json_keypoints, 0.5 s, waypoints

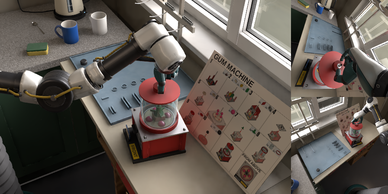R 514 -555 256, 0 0 -100, 77 64 0, 17, tips 16 25 107, 17 70 107, 6 44 69, -10 42 61, -22 41 55. Base. Camera -157 -1092 969, 56 50 -66, 67 -74 0
{"arm": {"points": [514.0, -554.9, 375.9, 500.2, -566.3, 255.9, 528.3, -542.7, 256.0], "thumb": [16.1, 25.2, 106.9], "index": [17.5, 70.1, 107.4], "middle": [6.1, 43.8, 69.4], "ring": [-10.0, 42.2, 60.6], "little": [-21.9, 40.6, 55.0]}, "base": [0.0, 0.0, 0.000]}

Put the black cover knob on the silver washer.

{"arm": {"points": [515.1, -554.9, 388.3, 501.9, -565.8, 268.2, 528.7, -543.3, 268.3], "thumb": [16.2, 26.1, 106.8], "index": [17.5, 68.1, 107.4], "middle": [6.1, 43.8, 74.2], "ring": [-9.9, 39.7, 66.0], "little": [-21.9, 40.8, 57.0]}}
